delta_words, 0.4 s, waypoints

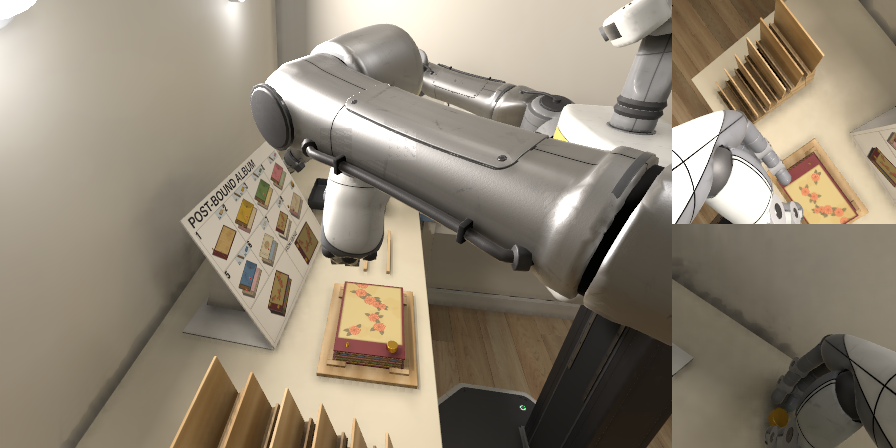R -170 593 1093, 0 100 0, -98 0 19, 22, tips 15 32 134, 26 70 135, 7 70 135, -11 44 71. L 24 286 451, 9 65 76, 8 -76 64, 10, tips 15 -31 134, 17 -69 135, 7 -47 80, -11 -43 71. Base. Camera 1411, 2 52 86, 100 -4 0

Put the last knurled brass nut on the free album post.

R right 0 tipaway 0 close 11t501504500i500492500m500494500r500500500 L right 0 tipaway 0 open 1t500500500i500499500m500500500r500500500 B500500500
